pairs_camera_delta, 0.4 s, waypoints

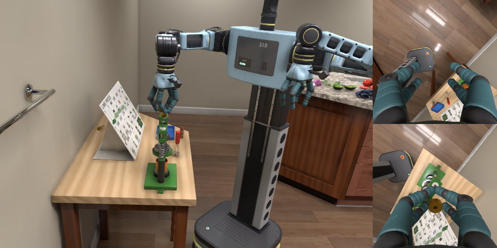R -80 -56 1050, -7 92 39, -81 18 -56, 0, tips 19 -6 131, 19 7 130, -19 21 131, -19 -19 131. L 363 -72 981, -6 92 39, -80 19 -57, 54, tips 18 35 131, 19 -35 131, -19 -36 131, -19 35 131. Base. Camera 1455, 6 -92 -39

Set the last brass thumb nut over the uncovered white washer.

R: position x=-1 y=+26 z=+9 rotation rx=+0.4 ry=-5.7 rz=-2.4 thumb thumb_x=+0 thumb_y=+1 thumb_z=-1 index index_x=+0 index_y=-4 index_z=-1 middle middle_x=+0 middle_y=-5 middle_z=-1 ring ring_x=+0 ring_y=+5 ring_z=-1 | L: position x=+0 y=+0 z=+0 index index_x=+0 index_y=+0 index_z=+0 middle middle_x=+0 middle_y=+1 middle_z=+0 ring ring_x=+0 ring_y=+0 ring_z=+0 | base forward=+0 left=+0 turn_left=+0.0
